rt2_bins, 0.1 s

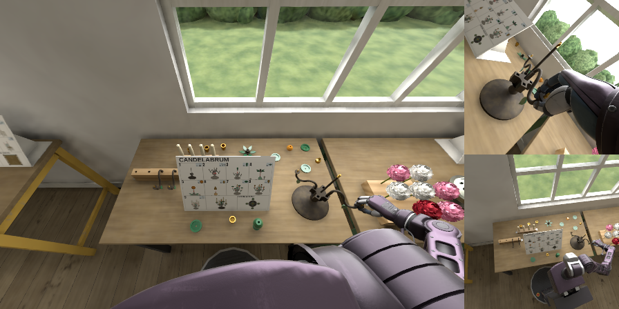R 222 -534 199, 28 7 -96, 91 31 29, 2, tips 12 32 104, 20 47 104, 5 46 105, -9 36 47, -18 35 43. Base. Camera 120 -18 839, 56 -11 -82, -19 -98 0

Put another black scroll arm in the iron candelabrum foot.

0 128 128 127 126 128 126 255 128 128 128 128 128 128 128 128 128 128 128 128 128 128 128 128 128 128
